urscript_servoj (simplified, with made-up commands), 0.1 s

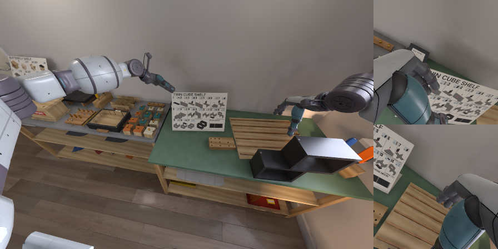R joints 82 76 -71 120 60 -65 45, 627 -366 352, 2 -1 -100, 100 6 1, 119, tips 21 -13 152, 30 129 154, 6 129 155. L joints 97 54 -94 83 -73 41 -110, 832 231 351, -1 -85 -52, -83 -29 48, 50, tips 21 -23 153, 30 -93 154, 6 -93 154. Torso joints 554. Base. Camera 129 14 756, 70 12 -71, 17 -99 0
right: servoj([1.4263, 1.3227, -1.2372, 2.0916, 1.0522, -1.1383, 0.7842])
right: rq_move(0)
right: set_thumb([0.021, -0.013, 0.152])
right: set_index([0.030, 0.129, 0.154])
right: set_middle([0.006, 0.129, 0.155])
left: servoj([1.6861, 0.9420, -1.6383, 1.4477, -1.2765, 0.7117, -1.9282])
left: rq_move(148)
left: set_thumb([0.021, -0.023, 0.153])
left: set_index([0.030, -0.093, 0.154])
left: set_middle([0.006, -0.093, 0.154])
set_torso([0.554])
set_base([0.000, 0.000, 0.0000])

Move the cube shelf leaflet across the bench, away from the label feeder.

right: servoj([1.4255, 1.3237, -1.2373, 2.0911, 1.0530, -1.1358, 0.7836])
right: set_thumb([0.022, -0.014, 0.152])
left: servoj([1.7339, 0.8427, -1.6529, 1.3644, -1.3410, 0.7923, -1.9977])
left: set_thumb([0.021, -0.023, 0.154])
left: set_index([0.030, -0.092, 0.155])
left: set_middle([0.006, -0.092, 0.154])
set_base([0.000, 0.000, 0.0001])
